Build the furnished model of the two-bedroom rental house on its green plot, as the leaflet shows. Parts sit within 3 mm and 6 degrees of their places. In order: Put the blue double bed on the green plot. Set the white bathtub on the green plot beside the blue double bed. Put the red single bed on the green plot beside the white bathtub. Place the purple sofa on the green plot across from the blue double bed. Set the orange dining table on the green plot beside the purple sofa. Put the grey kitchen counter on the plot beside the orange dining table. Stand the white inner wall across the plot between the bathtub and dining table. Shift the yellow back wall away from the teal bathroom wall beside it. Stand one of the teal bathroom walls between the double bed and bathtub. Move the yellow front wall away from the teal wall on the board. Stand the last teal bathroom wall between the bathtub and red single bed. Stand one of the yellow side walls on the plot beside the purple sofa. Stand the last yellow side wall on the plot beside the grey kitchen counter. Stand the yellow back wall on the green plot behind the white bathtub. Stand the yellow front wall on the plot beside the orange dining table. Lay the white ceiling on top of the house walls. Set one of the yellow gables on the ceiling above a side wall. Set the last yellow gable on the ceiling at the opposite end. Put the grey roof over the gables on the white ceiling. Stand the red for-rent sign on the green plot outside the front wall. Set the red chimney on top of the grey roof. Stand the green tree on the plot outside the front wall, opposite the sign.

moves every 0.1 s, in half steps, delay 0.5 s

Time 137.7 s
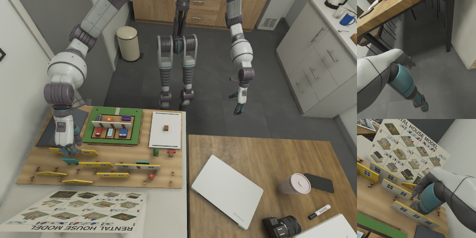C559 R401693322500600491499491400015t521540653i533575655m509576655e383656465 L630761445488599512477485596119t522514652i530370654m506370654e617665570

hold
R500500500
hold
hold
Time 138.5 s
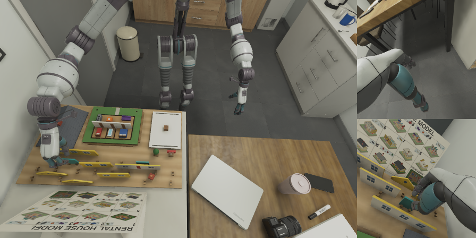C559 R387703314500600491499491400015t521540653i533575655m509576655e383654458 L630761445488599512477485596119t522514652i530370654m506370654e617665570

hold
R500510500
R500518500
R500522500
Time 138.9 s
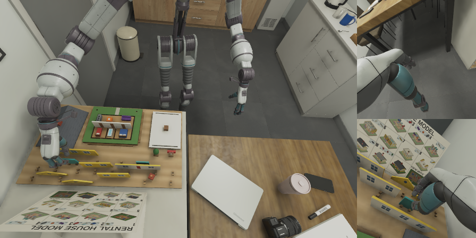C559 R387703314500600491499491400015t521540653i533575655m509576655e383654458 L630761445488599512477485596119t522514652i530370654m506370654e617665570

R500520500t500501501i500498500m500498500
R500518500t500504501i500494500m500495500
R500514500t500505500m500495500
Rt500507500i500494500m500495500
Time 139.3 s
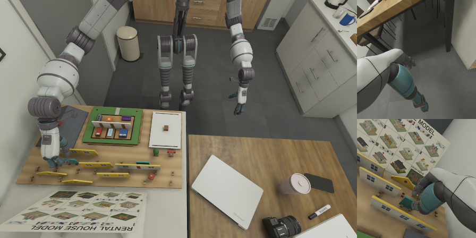C559 R387704314500600491499491400015t521540653i533575655m509576655e383654458 L630761445488599512477485596119t522514652i530370654m506370654e617665570

Rt500506500i500494500m500495500
R500500500t500501500i500498500m500494500
Rt501507497i499496498m500497498
Rt502518493i498492496m499494495
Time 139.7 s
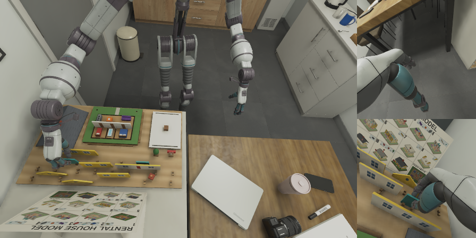C559 R387708314500600491499491400009t521542654i533572655m509572655e384655458 L630761445488598512477485596119t522514652i530370654m506370654e617665570

Rt503528489i497488495m499490494
R500496500t503529489i497486495m499488494
R500478500i497486494
R502452502500498500500t503527489
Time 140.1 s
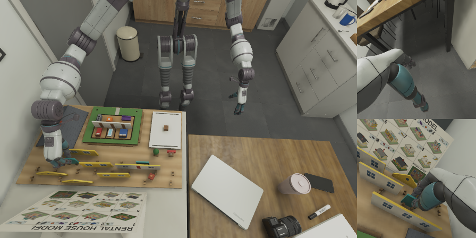C559 R387709314500600491499491400003t521544654i534568655m509568656e385655458 L630761445488599512477485596119t522514652i530370654m506370654e617665570

R510422508502492500500
R521404517504482501500
R539412529506464499500
R556438543510450500500
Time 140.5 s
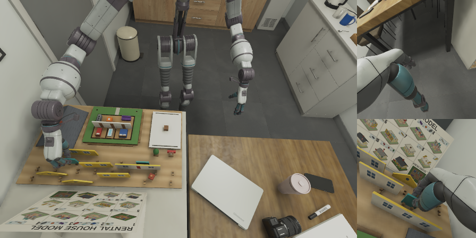C559 R387708314500600491499491400000t521548653i533568655m509568654e385655458 L630761445488598512477485596119t522514652i530370654m506370654e617665570

R565462549512442503500e467456501
R568476552512438503500
R570484553512436503500
R570484553512438503500
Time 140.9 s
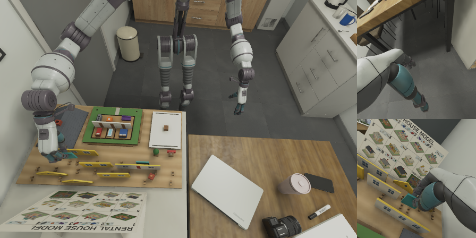C559 R390691317500600492509492401000t521548653i533568655m509568654e379649459 L630761445488599512477485596119t522514652i530370654m506370654e617665570

R570484553511438505500
R572484553509438506500
R572482553509438506500
R572484555508438508500
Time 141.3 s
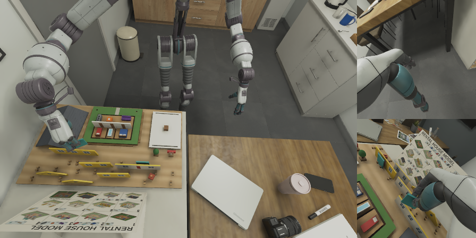C559 R406683329498600500554501416000t521548653i533568655m509568654e370638459 L630761445488598512477485596119t522514652i530370654m506370654e617665570

R570484553507438508500
R568490552505440507500
R558516544505450507500
R544548532503462505500
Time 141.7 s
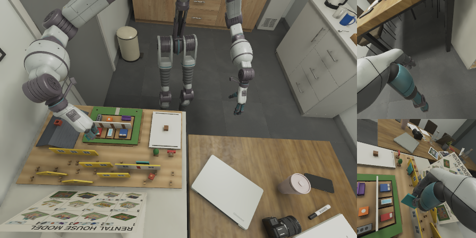C559 R421680340491600503585509448000t521548653i533568655m509568654e368632454 L630761445488599512477485596119t522514652i530370654m506370654e617665570

R525586518503478503500
R509608506502492500500
R502596502
R500566500
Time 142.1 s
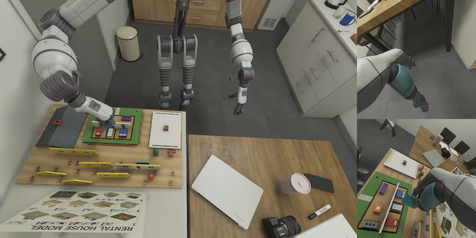C559 R433677349484599500597516484000t521548653i533568655m509568654e369630450 L630761445488599512477485596119t522514652i530370654m506370654e617665570

R500532500
hold
hold
hold
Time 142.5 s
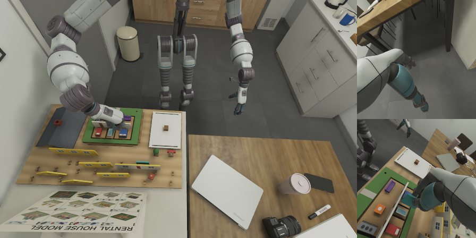C559 R438698353482598500598518497000t521548653i533568655m509568654e374638449 L629761445488598513477485596119t522514652i530370654m506370654e617665570

R495502505
R488506508500500498500
R488506508
R493504505
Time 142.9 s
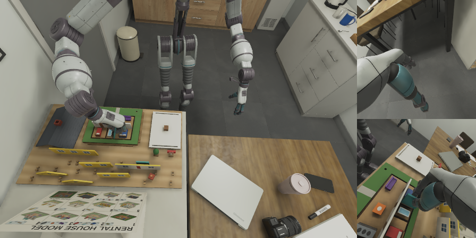C559 R438702353482598500598518497000t521548653i533568655m509568654e375640450 L630761445488599512477485596119t522514652i530370654m506370654e617665570

R497506503
R500508500
R504506499
R506502499
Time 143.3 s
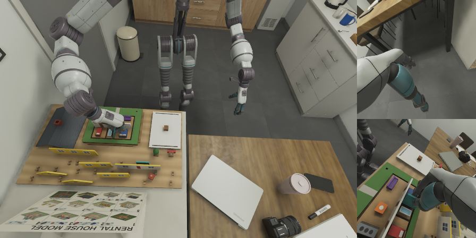C559 R436703354483599500599517497000t521548653i533568655m509568654e374639451 L630761445488598512477485596119t522514652i530370654m506370654e617665570

R504500501498500498500
R498500500499500494500
R488500499500500484500
R482502500499500475500e501514525
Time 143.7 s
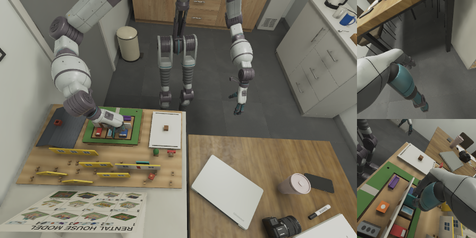C559 R436704354483599500599517497000t521548653i533568655m509568654e374640452 L630761445488598512477485596119t522514652i530370654m506370654e617665570

R477508501500500471500
R477514501500500471500
hold
R496504501499500494500
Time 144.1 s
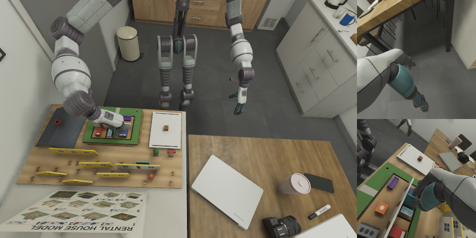C559 R436704354486599499599514497000t521548653i533568655m509568654e374640452 L630761445488599512477485596119t522514652i530370654m506370654e617665570

hold
hold
R500500498t503520492i499490496m499490495
R501500496t501507498i500496499m500497499
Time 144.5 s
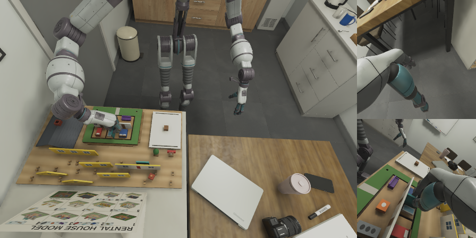C559 R432706354506600499600494497000t521548653i533568655m509568654e375643457 L629761445488599512477485596119t522514652i530370654m506370654e617665570

Rt500499500i499500500m500501500
R500498500i499501500
hold
Rt500500499i500501500m500501500
